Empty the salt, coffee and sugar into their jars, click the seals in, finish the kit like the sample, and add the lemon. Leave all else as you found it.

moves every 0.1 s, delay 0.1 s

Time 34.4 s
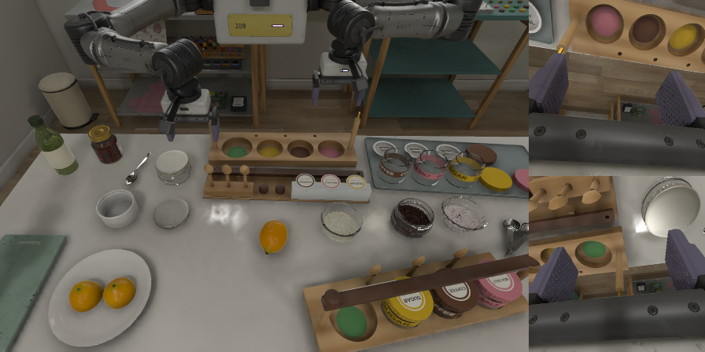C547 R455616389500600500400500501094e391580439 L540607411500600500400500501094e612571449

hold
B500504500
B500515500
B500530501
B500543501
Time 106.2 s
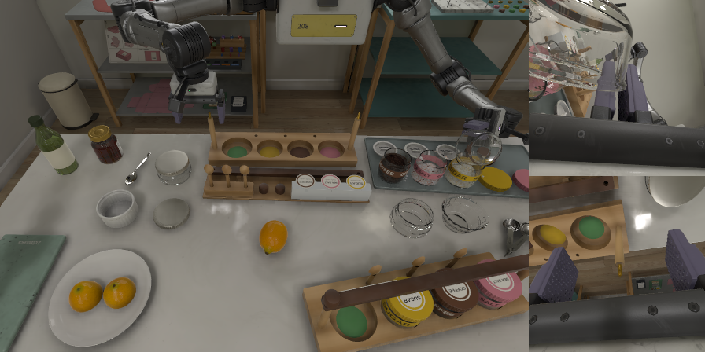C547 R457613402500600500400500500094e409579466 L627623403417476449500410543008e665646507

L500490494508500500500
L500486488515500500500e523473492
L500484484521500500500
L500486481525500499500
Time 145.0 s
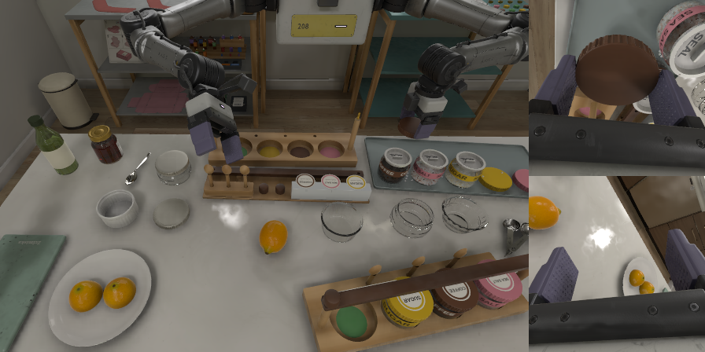C547 R478599354529543414467421449094e415585459 L596631417501600500510500401077e668586454

R531480497466476524500 L469497502500510500500
R532482502466476524500 L480498501500506500500
R532487508467477524500 L491499501500503500500
R533489512466478524500
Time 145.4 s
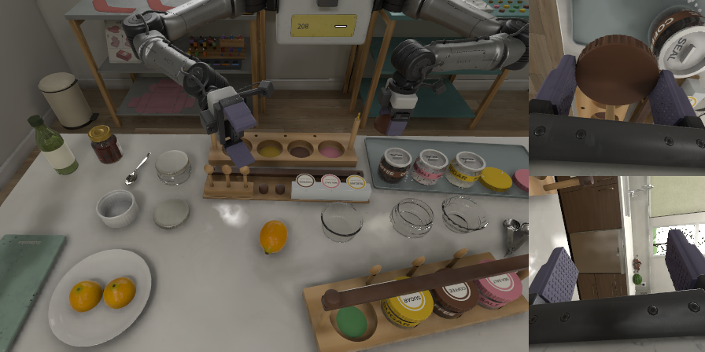C547 R490590352551513415511401492094e417586457 L581630418501600500495500400077e658587445

R532494517467479522500
R530497520467479521500
R528501523468479520500
R526504525469480518500
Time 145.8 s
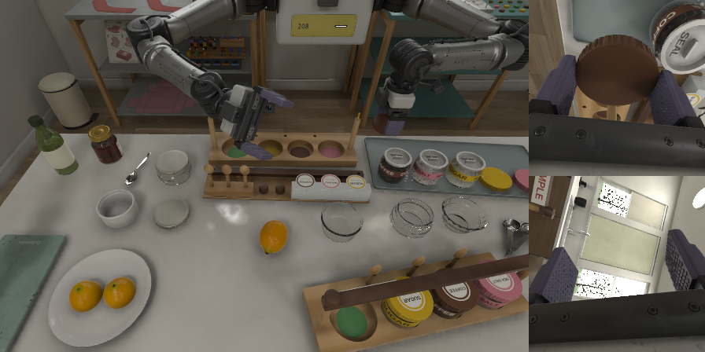C547 R504587359575496434537420547094e420588455 L581629418500600500494500400077e658587445

R523508526470480516500
R519510526471481515500
R517512526473482513500
R514513525476483511500e504502497
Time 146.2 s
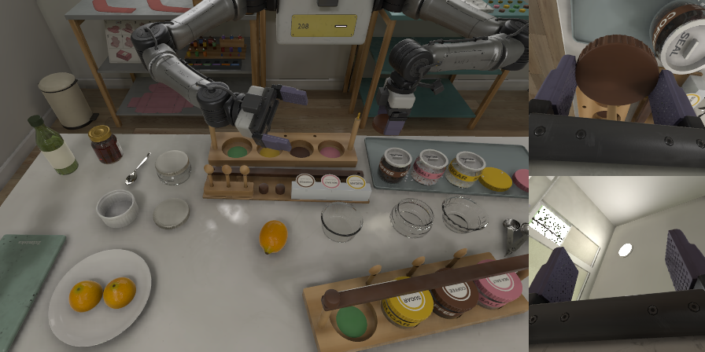C547 R514590370592493463532461586094e422592453 L581629418500600500494500400077e658587445

R511515524478484510500e504502497
R508513521481486509500
R504509513489491505500
hold
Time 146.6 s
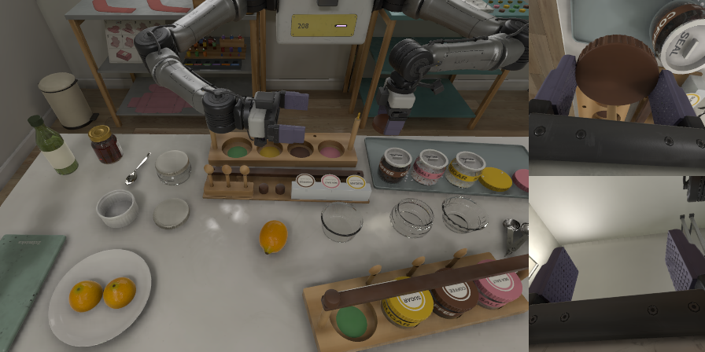C547 R519596381599499487513497599094e424594452 L581629418500600500494500400077e658587445

hold
hold
hold
hold
L510506482494500501500
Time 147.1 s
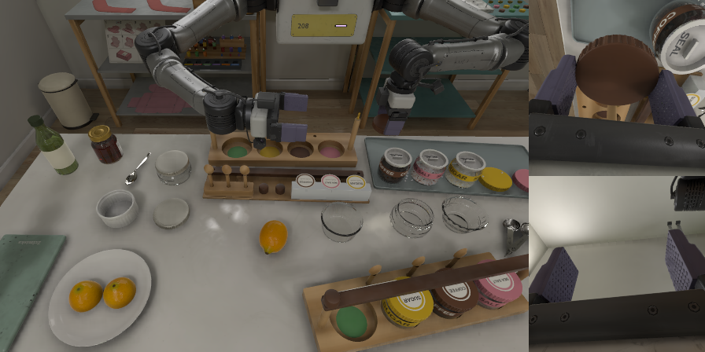C547 R519597382599500490510500599094e424594452 L581629418500600500494500400077e658587445

L518512466488500501500
L513512465486500501500
L503509472485500501500e502503502
L498508477487500501500e500502500
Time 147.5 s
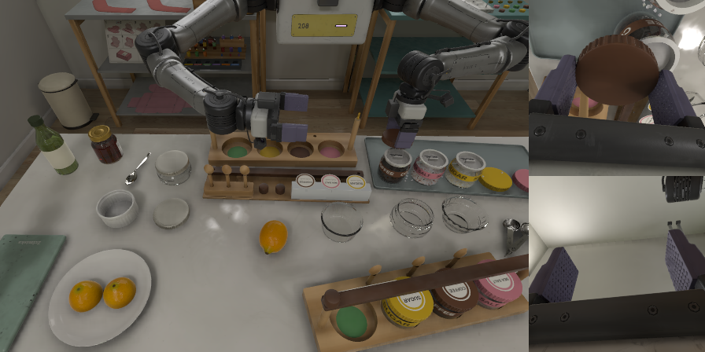C547 R519597382599500490510500599094e424594452 L586634406499599484494484401077e660589447

L498506482491500501500e498503499
L499504486495500501500e498503499
L499503489e497501498
L499502492501500500500
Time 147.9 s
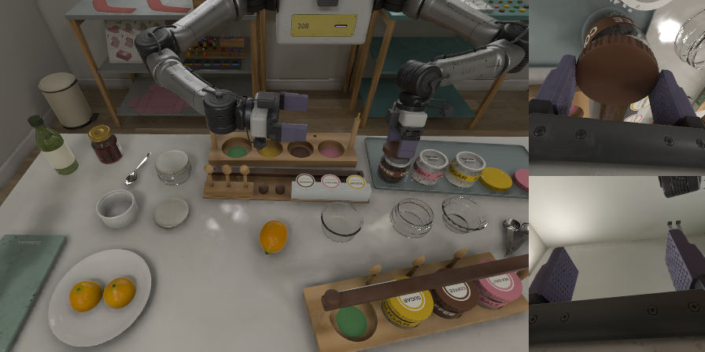C547 R519597382599500490510500599094e424594452 L585636398498596472495472404077e660590447

L499501494503500500500
L500501495506500500500
L500502496509500499500
L499503496512500499500
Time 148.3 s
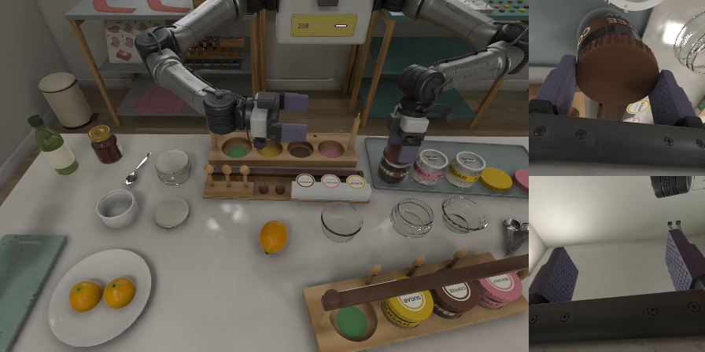C547 R519597382599500490510500599094e424594452 L585637396498598479495479402077e658590445

L499504497513500499500
L500504498511500499500
L500504499509500499500
L500504500505500499500
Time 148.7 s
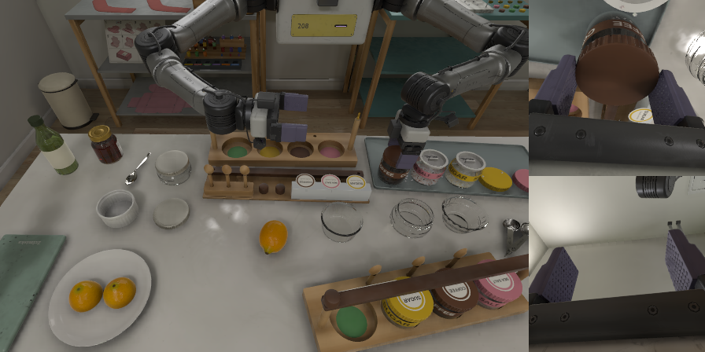C547 R519597382599500490510500599094e424594452 L585638395500600497494497400077e653590442

L500504501
L501504501500500500500
hold
hold
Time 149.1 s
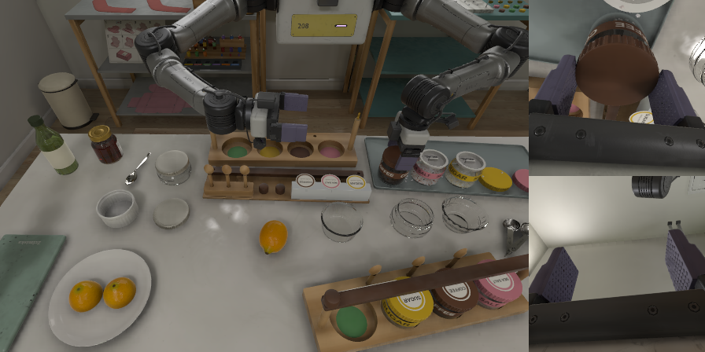C547 R519597382599500490510500599094e424594452 L584639395500600500494500400077e652590441

hold
hold
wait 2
L501506502500511500500
L501508503500525500500
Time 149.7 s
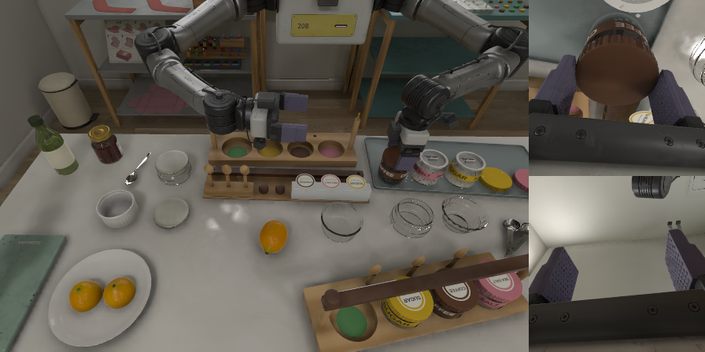C547 R519597382599500490510500599094e424594452 L584639395500600499492500400077e652590441

L501508503501539500500e502499501
L501508503501550500500e501497500
L501508503500555500500e502498501
R500500501 L501508503500556500500e500500500
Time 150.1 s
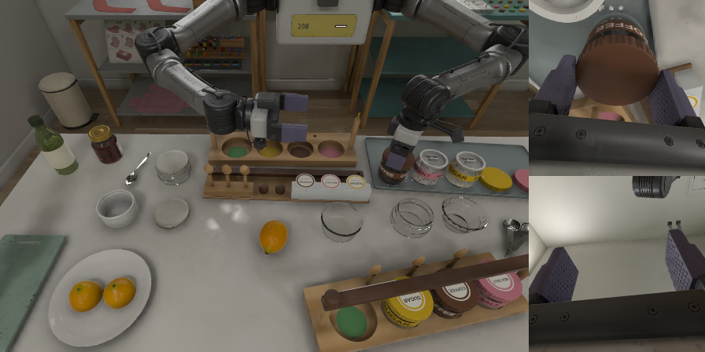C547 R519597381599500490510500599094e424594452 L584639395500600499436499423077e652589441

L501508503501556500500
L501508503501557499500
L501508503500556499500
L501508503500556500500e502498501
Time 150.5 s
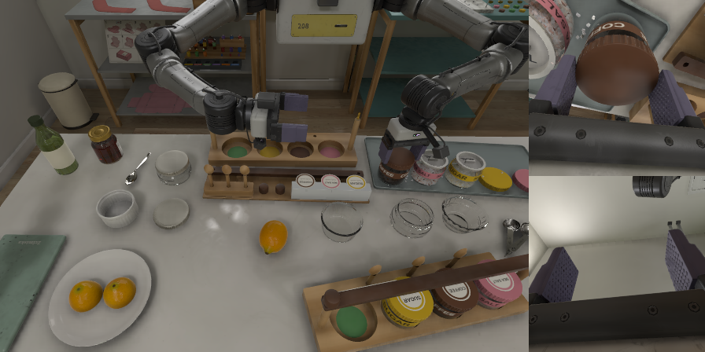C547 R519597381599500490510500599094e424594452 L584639395500600499400500496077e652588441

L501507503501556499500e501495500
L501507503500557499500
L502507503500556499500
L502507502500556499500
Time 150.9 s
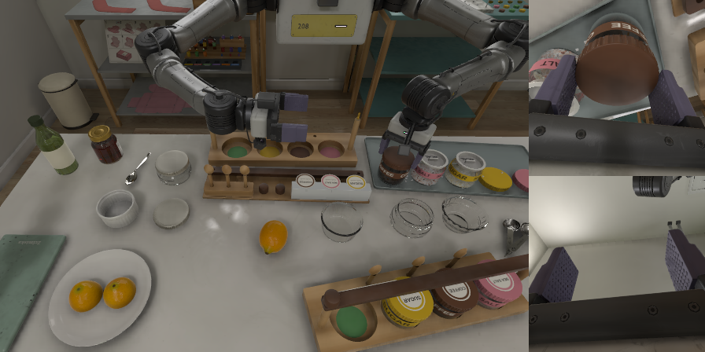C547 R519597381599500490510500599094e424594452 L585639395499600499430500571077e652586441

L502507502500556499500e500499500
L501507502500557499500e499496499
L501507502500556499500
L501507502500556499500
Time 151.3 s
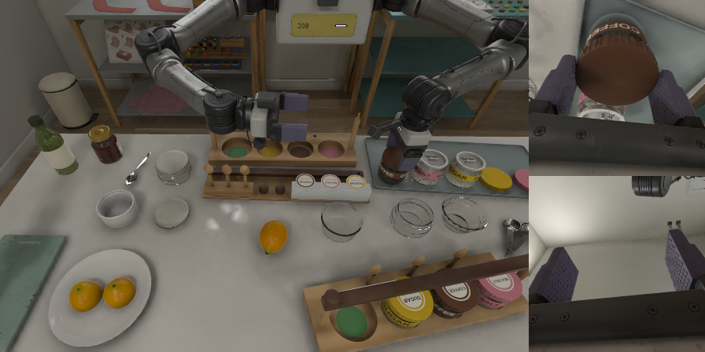C547 R519597381599500490510500599094e424594452 L585639395500600500505500600077e652585441

L501506502500556499500
L501506502500556500500
L501506502500557500500e499498499
L501506502499557500500e499497499
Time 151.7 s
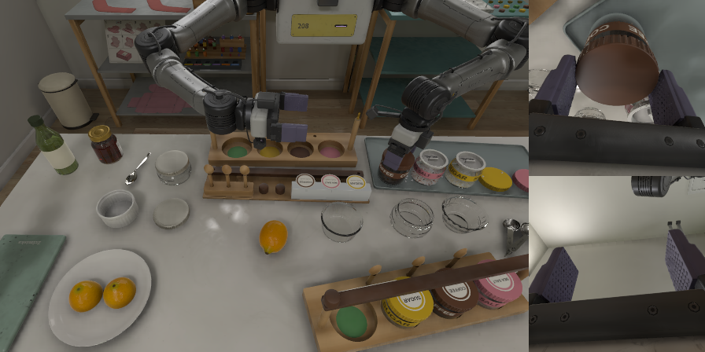C547 R519597381599500490510500599094e424594452 L585639395500600500577500564077e652585441

L501506502499556500500e500500500
L501506502500556500500
L501506501500556500500
L501505502500554500500e500500500
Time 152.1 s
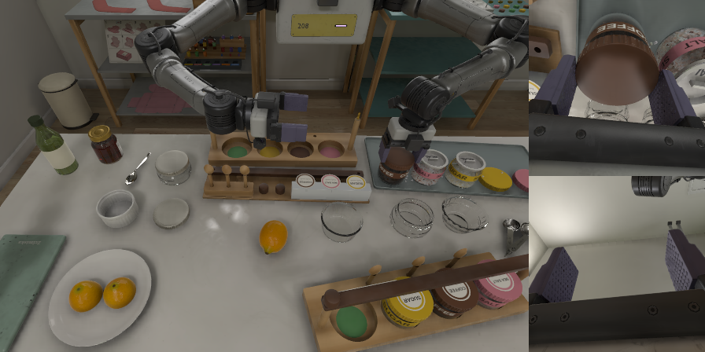C547 R519597381599500490510500599094e424594452 L584640395500600500599500486077e652583441

L501505502500545500500e499498499
L500505501500533500500
L500505501500518500500
hold
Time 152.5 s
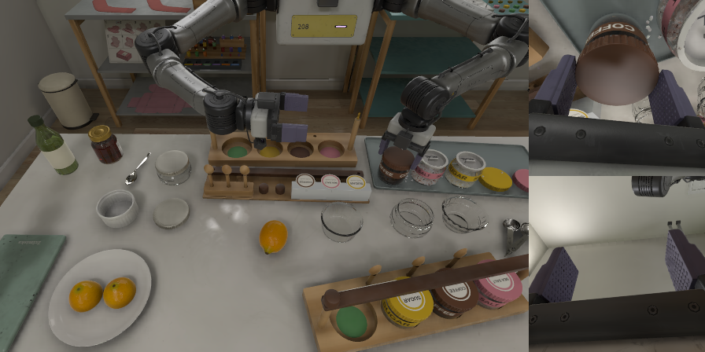C547 R519597382599500490510500599094e424595452 L585640395500600500575500434077e652582440

hold
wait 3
L500499501
L500492500500496500500
L499481499500483500500
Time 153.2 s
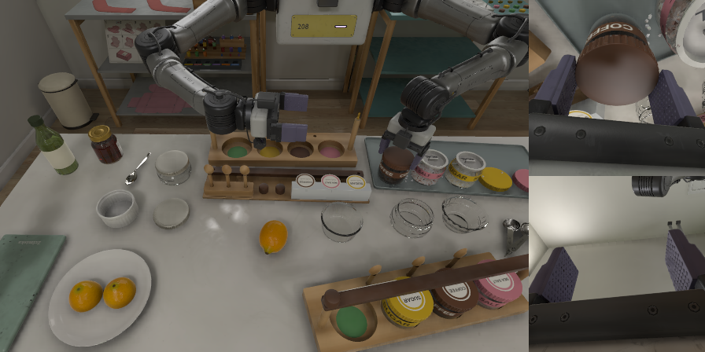C547 R519597382599500490510500599094e424595452 L585639395500600500574500433077e652582440

L498472497499469500500
L497470497499456500500e500485499
L496471499500447500500e498484499
L496473499500443500500e496484498
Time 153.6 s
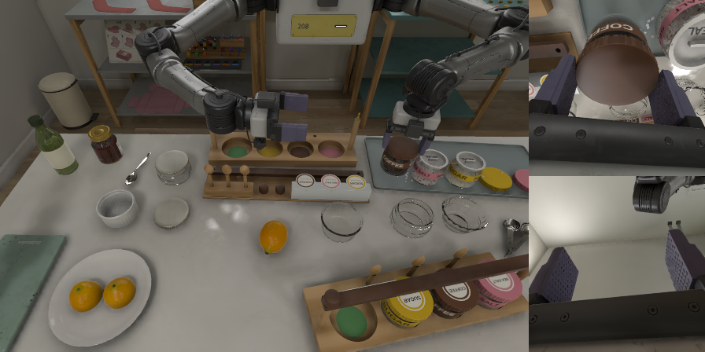C547 R519597382599500490510500599094e424594452 L584628394500600499598500479077e651578440

L495473498500441500500
L493474497500441500500
L491475496500441500500
L489476496500442500500e489485495
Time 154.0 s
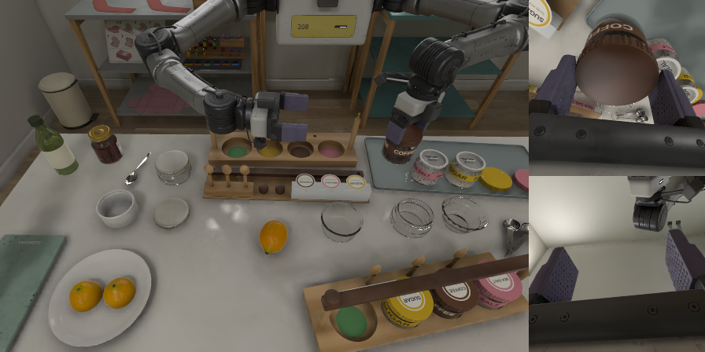C547 R519597382599500490510500599094e424595452 L581617394500600500578500562077e649572439

L486476495500442500500e487482495
L485478494500441500500e486484495
R502500500 L485479494500441500500e485486495
R508499501 L484477494500442500500e485484496
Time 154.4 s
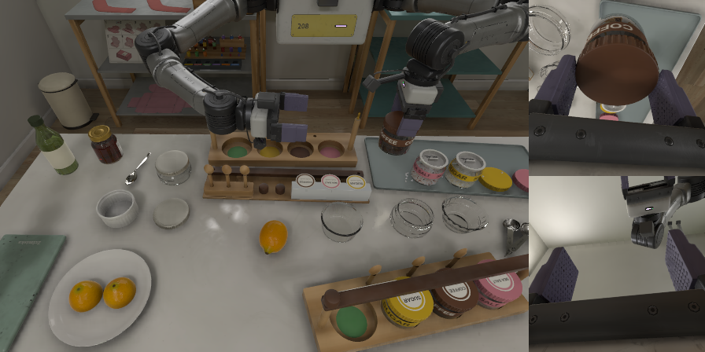C547 R519597382599500490510500599094e424594452 L575607391500600500502500600077e644565437

R517500503 L484477494500442500500e484484496
R529500505 L485477494500441500500e483484496
R540501506 L485478494500441500500e484483498
R547500507 L484478495499442500500e482482498
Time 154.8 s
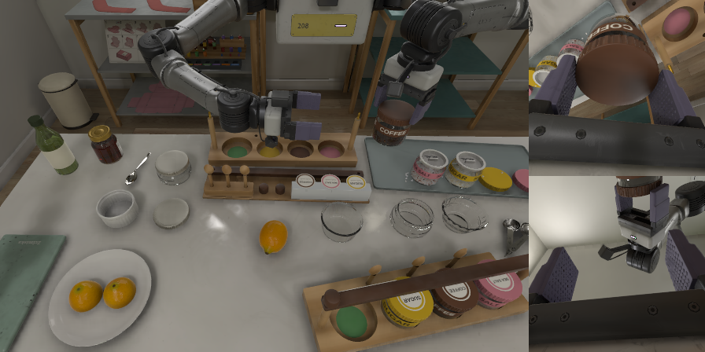C547 R529597383599500490510500599094e427595449 L568597389500600500425500566077e637559435

R548500507 L485478494499442500500e481482498
R544500504 L485478494500442500500e481482499
R540500502 L485479495500445500500e481482500
R536500499 L488483496500456500500
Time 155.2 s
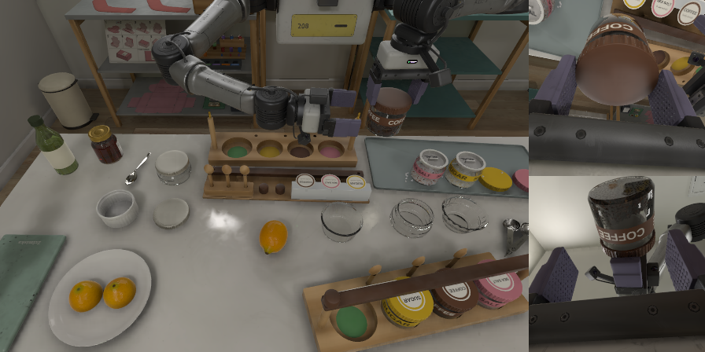C547 R549597386600500490510500600094e437596442 L562588386500600500401500485077e629551434

R531500497 L492488497500470500500
R523500497 L497494499500485500500
R515500499500500500460 L499498500500495500500
R507500499500500500460
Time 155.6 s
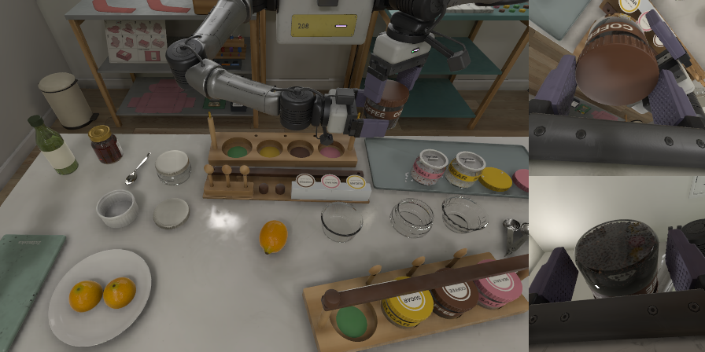C547 R561597385600500490510500600094e447596437 L559584385500600500414500450077e624547434

R502500499500500500460
hold
hold
hold
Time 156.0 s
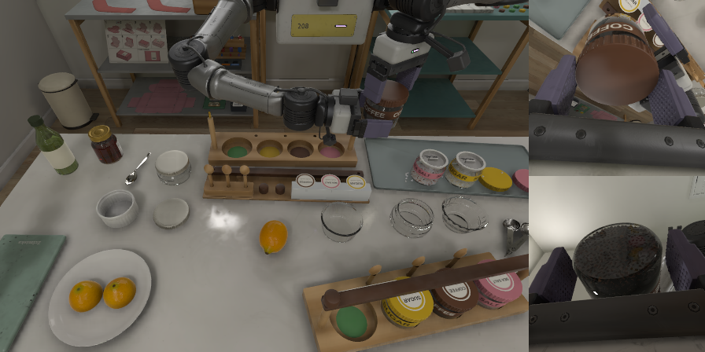C547 R562597385600500490510500600094e449596436 L559584385500600500414500449077e624547434

hold
R499500500500500500460
R499500500500500500460
R499500500500500500490
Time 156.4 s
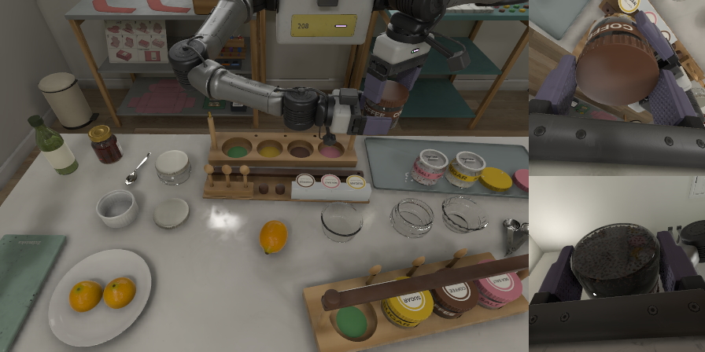C547 R562597385600500490510500600075e449596436 L559584385500600500414500450077e624547434

R500500500500500500490
R500500499500500500490
hold
hold
hold
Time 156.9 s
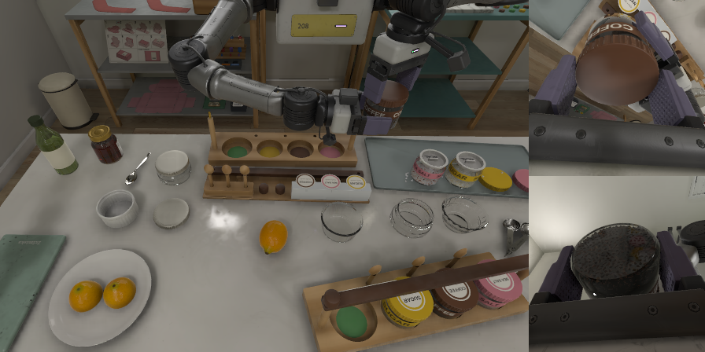C547 R562597385600500490510500600075e449596436 L559584385500600500414500449077e624547434

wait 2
L500499500500511500500
L500499500500524500500
L500499501500538500500
R500500500500500500500 L501499501500547500500e502504499
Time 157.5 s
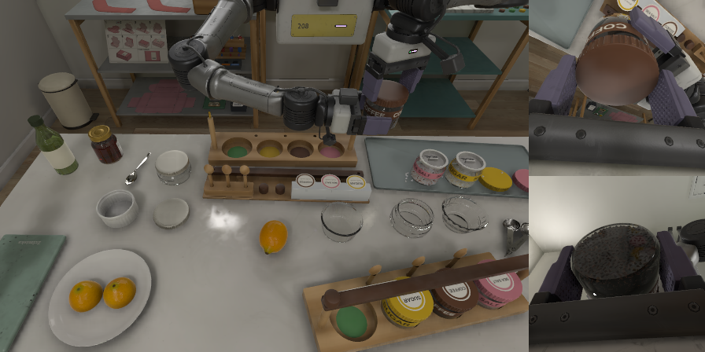C547 R562597385600500490510500600075e449596436 L559584385500600500404500472077e624548434

L501499500501551500500
L501499500501551500500
L501499500500551500500e501505499
L501499500500552500500
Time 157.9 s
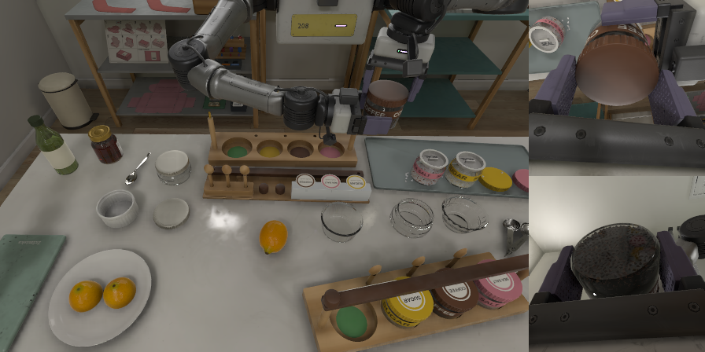C547 R562597385600500490510500600075e449596436 L559584385500600500411500545077e624551433

L501499500500552499500
L500499500500552499500e499504499
L500499500500552500500
L501499500500552500500
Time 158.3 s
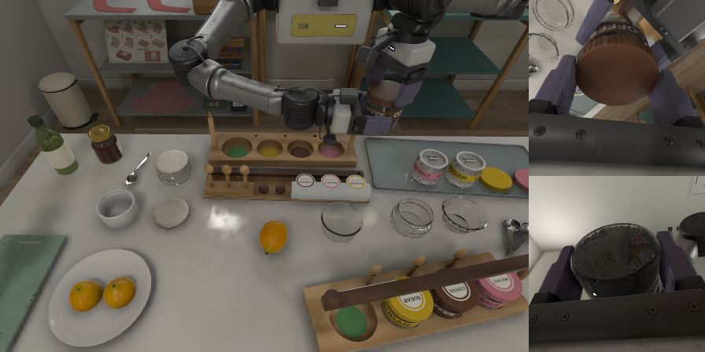C547 R562597385600500490510500600075e449596436 L559584385500600500468500595077e624553432

L501499499500552500500e500503499
L501499499500552500500
L500498499500551500500
L500499500500551500500e500502500
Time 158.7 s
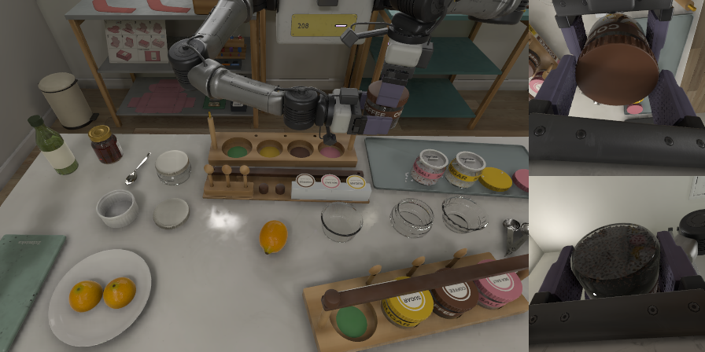C547 R562597385599500490510500599075e449596436 L559584385500600500543500590077e624555432

L500499500500552500500
L500498500500551500500
L500498499500546500500
L500498500500540500500e498500499
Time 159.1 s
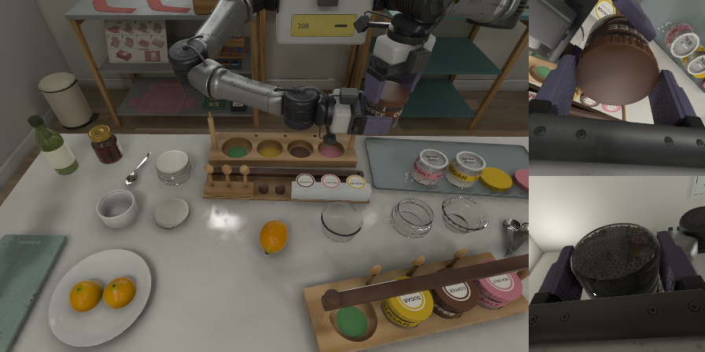C547 R562596385599500490510500599075e449596436 L559584385500600500593500536077e624557431

L500498500500533500500
L500498500500528500500
L500498500500523500500
L500498500500520500500
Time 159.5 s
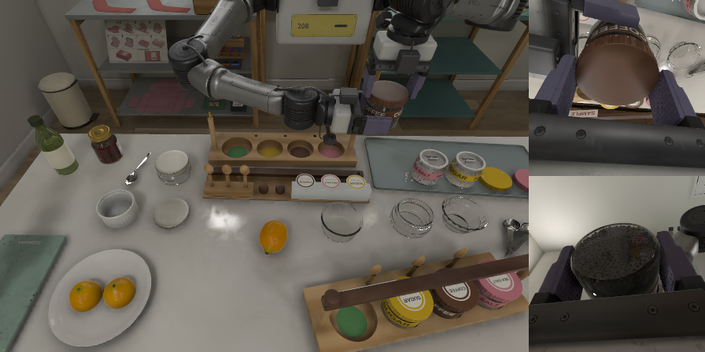C547 R562596385599500489511500599075e449596436 L559584385500600500600500490077e623558431

L500498500500519500500
L500498500500518500500
L500498500500517500500
L500498500500516500500e499497500
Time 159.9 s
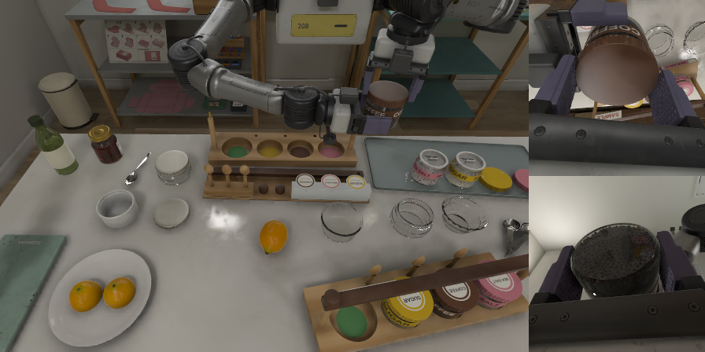C547 R562596385599500488512500599075e449596437 L559584385500600500594500466077e623559431

L500498500500516500500
L500498500500516500500
L500499501500517500500
R500500500500500500500 L500499500500498500500
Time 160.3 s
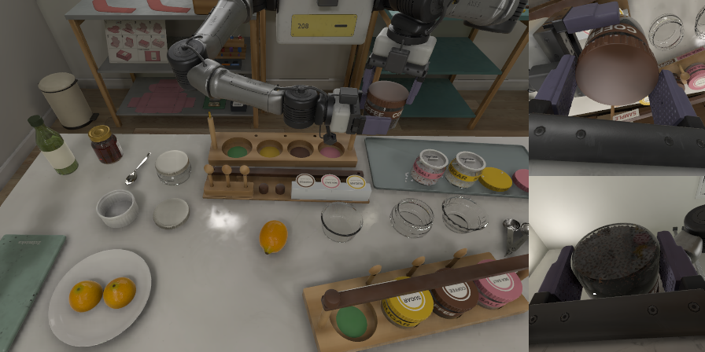C547 R562596385599500486514500599076e448596437 L559584385500600500586500448077e623559431

hold
hold
hold
L500500500500497500500
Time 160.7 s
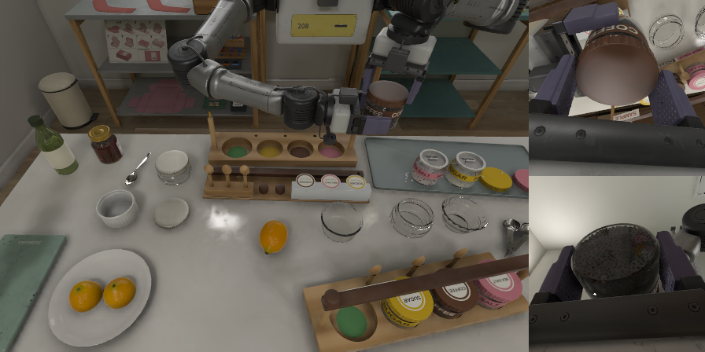C547 R562596385599500488512500599075e449596437 L559584385500600500587500451077e623559431

hold
R500499499500502500519 L500499499500497500500
hold
L500500499500497500500
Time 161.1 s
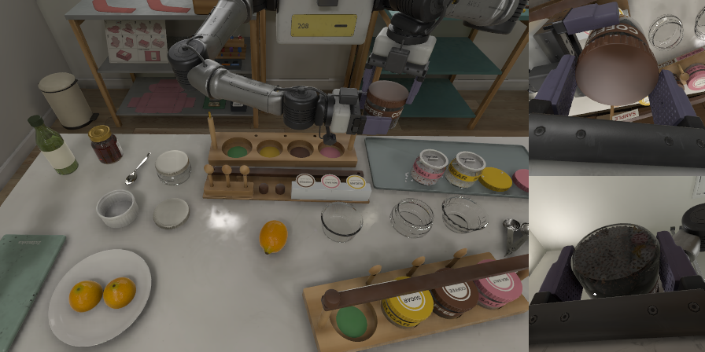C547 R562596385599500488512500599075e449596437 L559584385500600500587500451077e623559431

L500500500
hold
L500499500500501500500
R499501500
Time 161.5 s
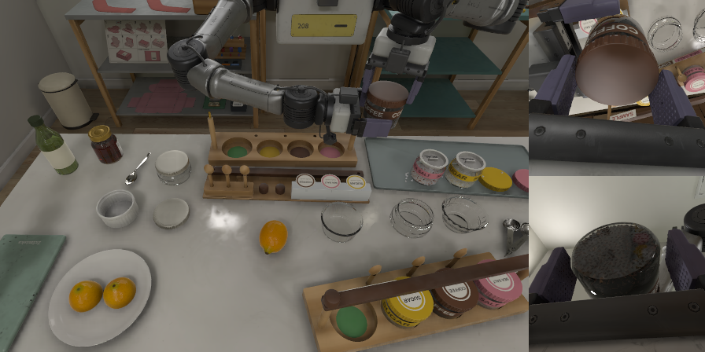C547 R562596384599500487513500599094e448596437 L559584385500600500589500454077e623559431

R491501501
R481500502
R467499503500499500500 L496500504500496500500
R455500503500498500500 L491500509500489500500e499496501
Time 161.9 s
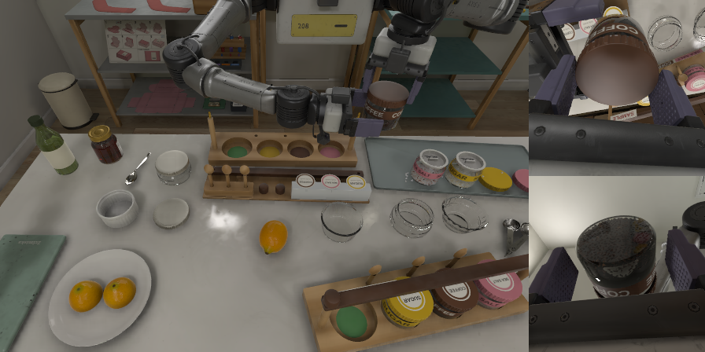C547 R556596385599500487513500599094e445596438 L559584385500600500589500454077e623559431

R448500500 L485501515500480500500e498485503
R447500496 L480501521500472500500e495485502
R449500493 L475502526500466500500e493490501
R452500493 L472503530500461500500
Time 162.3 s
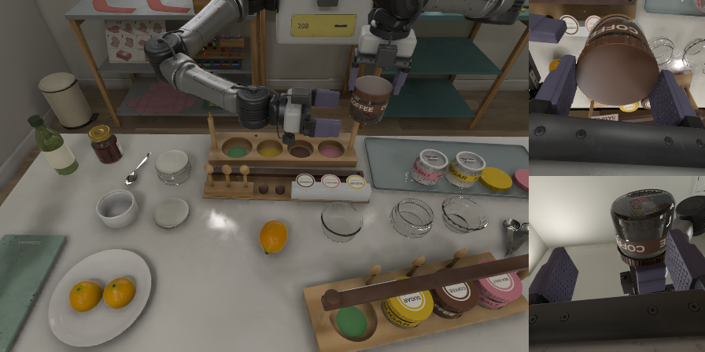C547 R534596384599500488512500599094e431596446 L551585392500600500599500486077e622555431

R463500495 L471504530500459499500
R475500496 L471507529501458500500
R488500497 L473514526501458500500e484496499
R497500499 L475520522500458500500e485498499
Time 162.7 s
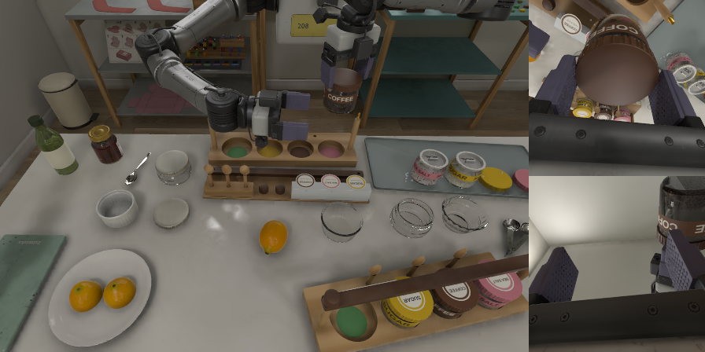C547 R519596382599500488512500599094e424596452 L539588405500600500589500545077e617553431

L478526518500458500500e484504497
L479531515500458500500
L480535514500459500500
L481537513500461500500
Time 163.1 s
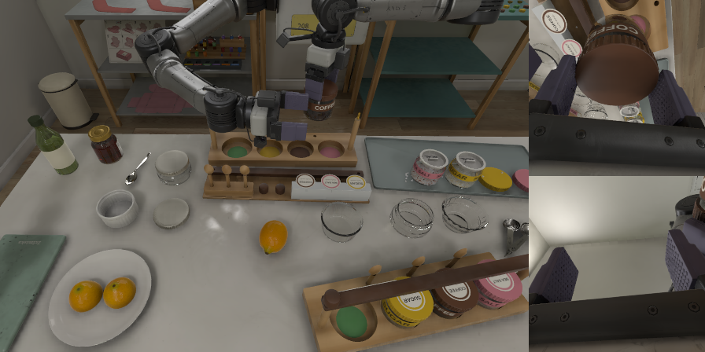C547 R519596382599500488512500599094e424596452 L529600413501600500546500589077e610554430

L485539511500468500500
L489541508500476500500
L493542505500485500500
L496541502500492500500
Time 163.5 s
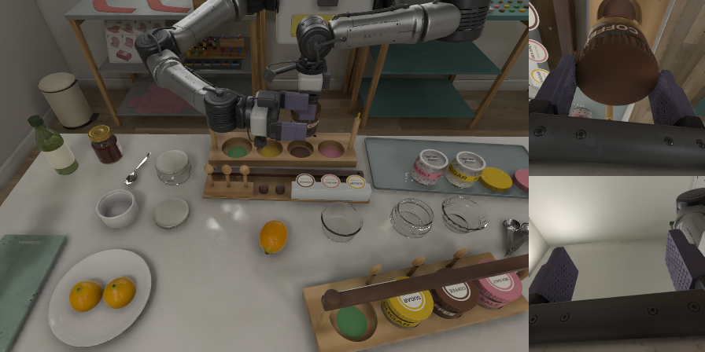C547 R519596382599500488512500599094e424596452 L523618417501600500504500600077e604562428

L499536501
L500530500
L500523500
L500518499
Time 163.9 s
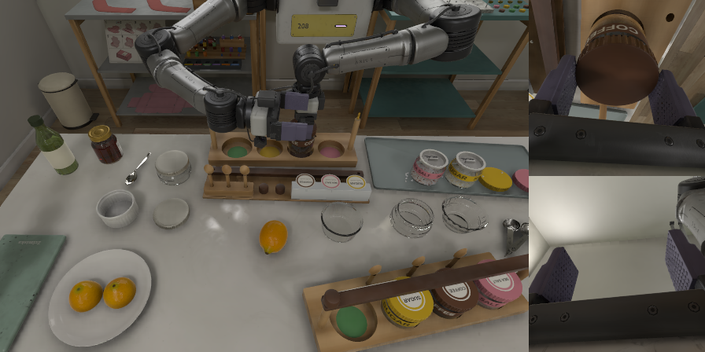C547 R519596382599500488512500599094e424596452 L522633417501600500499500600077e602572427

L500513499
L500510500
L500507500
L501504500
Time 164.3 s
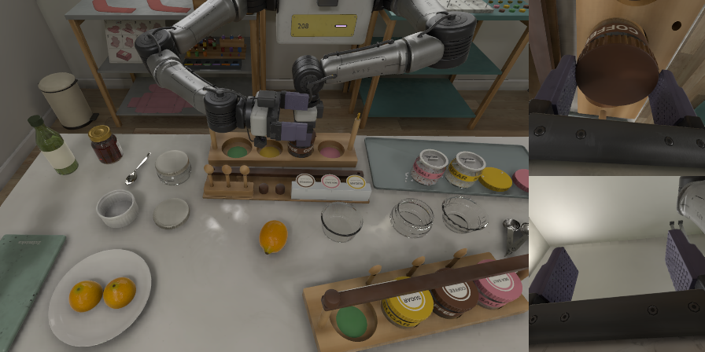C547 R519596382599500488512500599094e424596452 L522639417501600500500500600077e602576426

hold
hold
hold
L500500499500500500513
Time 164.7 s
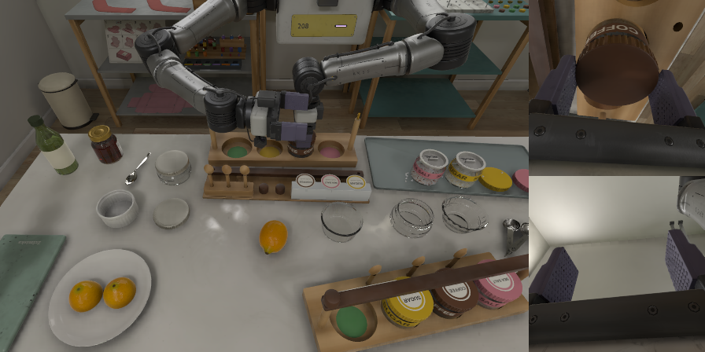C547 R519596382599500488512500599094e424596452 L522640417500600500500500600077e602577426

hold
L500500500
hold
hold
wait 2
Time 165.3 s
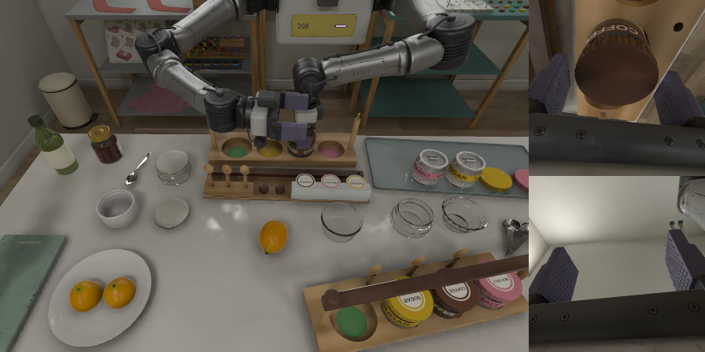C547 R519596382599500488512500599094e424596452 L522640417500600500500500600090e602577426

hold
L500493500
L502485499500498500500e501489500
L510478498500493500500e511482501
Re500497499 L521474496501488500500
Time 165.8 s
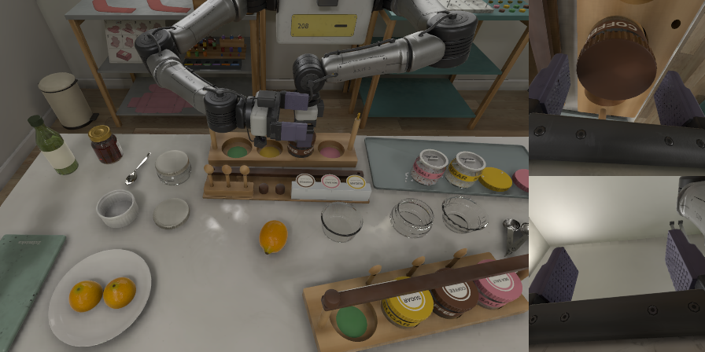C547 R519596382599500488512500599094e424595452 L523637417500600500499500600090e602574426

L535474494501480500500
L545476491500473500500
L551482491500470499500
L552481491500469499500
